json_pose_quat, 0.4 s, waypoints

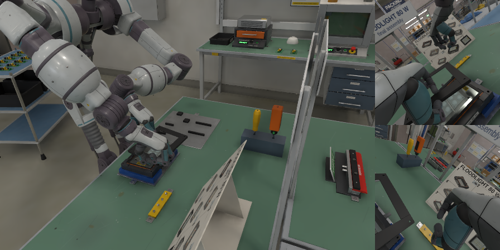R 729 -423 947, 0 0 -100, 93 38 0, 4, tips 24 41 133, 27 76 135, 9 54 93. L 563 -262 913, 18 -2 -98, -97 17 -18, 11, tips 25 -35 134, 26 -77 137, 9 -56 79. Base. Camera 1210 -996 1550, -44 73 -51, 87 50 -3
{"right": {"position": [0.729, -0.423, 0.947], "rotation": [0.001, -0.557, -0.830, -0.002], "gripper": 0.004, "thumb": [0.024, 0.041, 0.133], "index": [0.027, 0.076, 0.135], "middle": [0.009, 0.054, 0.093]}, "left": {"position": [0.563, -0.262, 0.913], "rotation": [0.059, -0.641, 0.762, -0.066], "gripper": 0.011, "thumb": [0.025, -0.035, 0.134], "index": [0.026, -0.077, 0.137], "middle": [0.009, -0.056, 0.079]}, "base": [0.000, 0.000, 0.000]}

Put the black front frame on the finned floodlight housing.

{"left": {"position": [0.518, -0.292, 0.892], "rotation": [0.073, -0.714, 0.693, -0.073], "gripper": 0.000, "thumb": [0.027, -0.057, 0.124], "index": [0.031, -0.055, 0.123]}}
